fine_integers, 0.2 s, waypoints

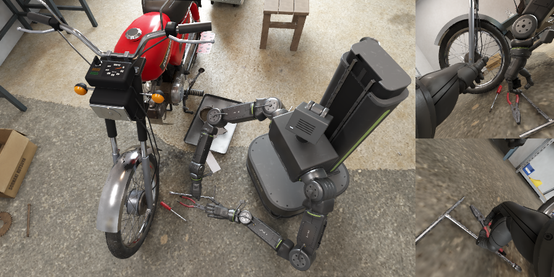R 537 -76 51, 0 0 -100, 44 90 0, 4, tips 15 27 89, 16 51 91, 5 37 62, -9 33 55, -18 33 49. L 496 45 151, 45 -48 -76, -71 32 -62, 0, tips 54 -81 67, 19 -68 88, 4 -71 93, -11 -66 89, -27 -57 76. Base. Camera 525 388 1551, -9 -47 -88, -94 32 -7
53715,-7554,5096,-7157,-30581,-54,434,1467,2707,8928,1570,5133,9057,488,3667,6183,-852,3340,5496,-1801,3278,4931,49585,4477,15084,-14223,24231,-10233,0,5393,-8077,6732,1934,-6754,8783,426,-7075,9295,-1117,-6558,8874,-2679,-5744,7625,0,0,0

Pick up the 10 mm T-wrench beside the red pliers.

53696,-7464,3322,-7151,-30579,-57,992,1452,2303,9082,1469,5542,9201,542,3676,6249,-804,3355,5574,-1797,3278,5013,49589,4481,15076,-14224,24234,-10227,0,5401,-8082,6725,1936,-6740,8779,423,-7081,9289,-1159,-6557,8850,-2619,-5804,7695,0,0,0
